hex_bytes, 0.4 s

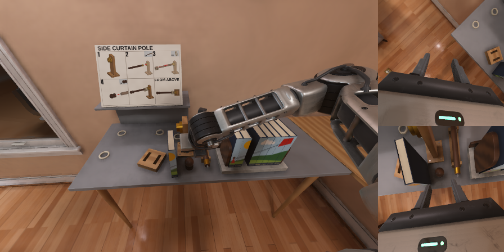R 23 366 342, -6 86 50, 99 -1 14, 48. L -469 257 85, -30 87 40, 80 0 60, 54. Base. Head -17 37. Camera 1361, 0 60 80, 100 0 0

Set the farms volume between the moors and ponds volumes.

80F45C80B8177FE7C890A800800800800800800835800800800800800
